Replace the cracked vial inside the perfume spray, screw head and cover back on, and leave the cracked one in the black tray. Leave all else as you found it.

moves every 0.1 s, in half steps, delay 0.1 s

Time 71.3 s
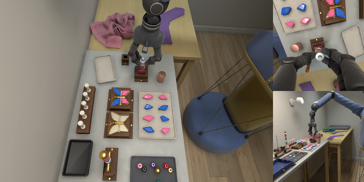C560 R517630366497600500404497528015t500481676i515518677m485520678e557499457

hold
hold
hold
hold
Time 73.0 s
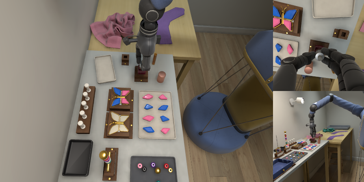C560 R516632365500600503508497600013t500482676i515516677m485519678e551510458

R500498498500600502500
R500498498500600500500
R500500498498598500500e491528513
R500500500498598500500
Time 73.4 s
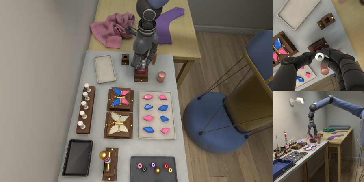C560 R515632365502600502566497575013t500482676i515516677m485519678e549515460

R502500500500600500500
R502500500500600500500
R502500500500600502500e495526518
R502500500500600502500
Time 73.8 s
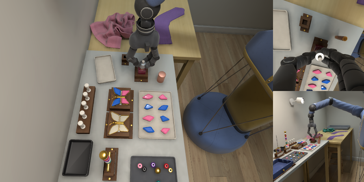C560 R515632366503600500599497512013t500482676i515516677m485519678e548520464

R504500500500600500500
R504500500498598500500e495530518
R504500500498598500500
R504500498500596500500
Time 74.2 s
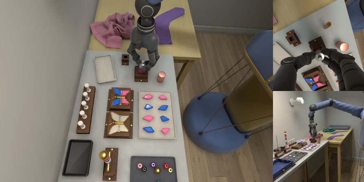C560 R515632366503600498582497443013t500482676i515516677m485519678e547525467

R504500498500592500500e497514508
R504500498500588502500e506486502
R504500498500590502500e506486502
R504500498500594500500
